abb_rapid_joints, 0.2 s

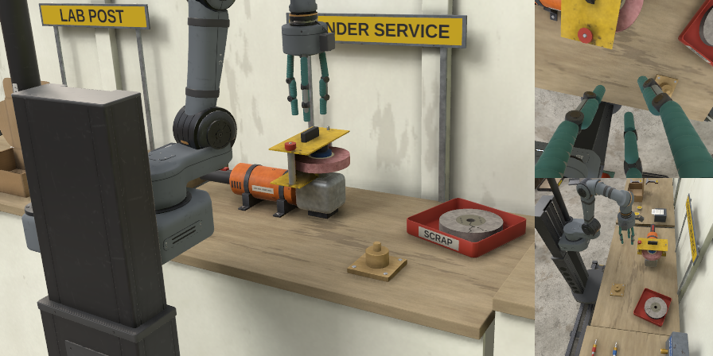R joints 7 11 2 98 -28 95 77, 483 -110 330, 1 0 -100, 83 -56 0, 60. Torso joints 749. Camera -927 -972 753, 77 54 -33, 55 -83 -6
MoveAbsJ [7.3,11.3,2.0,98.5,-28.4,94.8,76.8], vmax, fine, tool0;
g_MoveTo 59.9;
Set_torso [749.4];

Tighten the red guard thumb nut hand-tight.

Stop;
